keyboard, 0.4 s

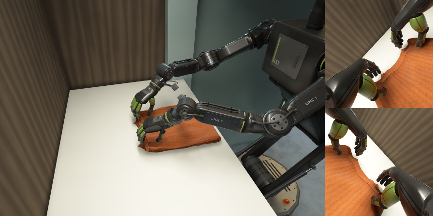R -93 625 801, -14 98 -10, -79 -18 -58, 43, tips 15 17 124, 21 76 125, 4 75 125, -13 76 122, -28 78 109. L -54 624 646, -17 98 3, 97 18 -14, 43, tips 15 -18 124, 21 -76 125, 4 -76 125, -13 -76 122, -28 -78 110. Base. Camera 800, -1 59 81, 100 1 0

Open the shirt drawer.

R> a10 r1 s2 k1 j1 x1 L> a9 r2 s2 j2 x1 index 0 2 0
